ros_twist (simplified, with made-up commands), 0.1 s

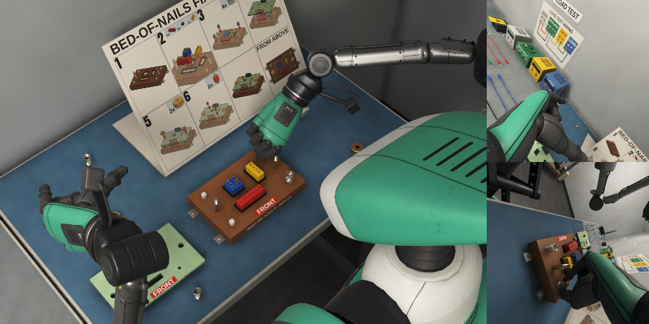R 478 -151 47, 41 19 -89, -35 94 4, 4, tips 16 32 124, 16 57 126, 7 45 63, -10 43 56, -22 42 51. L 466 246 359, 63 -67 -40, -64 -73 23, 72, tips 15 12 123, 16 -105 124, 6 -44 77, -10 -40 71, -21 -38 69. Camera -102 498 1156, 42 -43 -80, -73 -68 -1

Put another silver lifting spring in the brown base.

right_twist: {linear: {x: 0.000, y: 0.000, z: 0.000}, angular: {x: 0.00, y: 0.00, z: 0.00}}
right_gripper: {position: 0.000}
right_thumb: {thumb_x: 0.000, thumb_y: 0.000, thumb_z: 0.000}
right_index: {index_x: 0.000, index_y: 0.000, index_z: 0.000}
right_middle: {middle_x: 0.000, middle_y: 0.000, middle_z: 0.000}
right_ring: {ring_x: 0.000, ring_y: 0.000, ring_z: 0.000}
right_little: {little_x: 0.000, little_y: 0.000, little_z: 0.000}
left_twist: {linear: {x: 0.000, y: 0.000, z: 0.000}, angular: {x: 0.00, y: 0.00, z: 0.00}}
left_gripper: {position: 0.072}
left_thumb: {thumb_x: 0.000, thumb_y: 0.000, thumb_z: 0.000}
left_index: {index_x: 0.000, index_y: 0.000, index_z: 0.000}
left_middle: {middle_x: 0.000, middle_y: 0.000, middle_z: 0.000}
left_ring: {ring_x: 0.000, ring_y: 0.000, ring_z: 0.000}
left_little: {little_x: -0.001, little_y: -0.007, little_z: -0.015}
